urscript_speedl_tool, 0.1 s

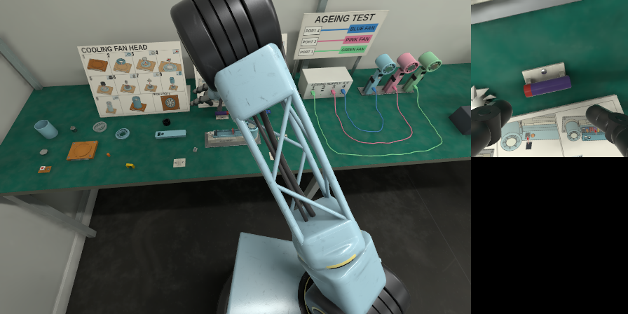R -60 713 749, -9 95 31, -98 -14 14, 77, tips 0 -51 176, 30 124 157, 0 49 178, -30 125 157. Camera 796, 0 83 55, 100 0 0

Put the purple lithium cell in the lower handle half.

speedl(in_tool([-0.009, 0.010, 0.055, 0.10, 0.00, -0.51]), a=5)
rq_move(126)
set_thumb([0.000, 0.000, 0.000])
set_index([0.000, 0.000, 0.000])
set_middle([0.000, 0.000, 0.000])
set_ring([0.000, 0.000, 0.000])
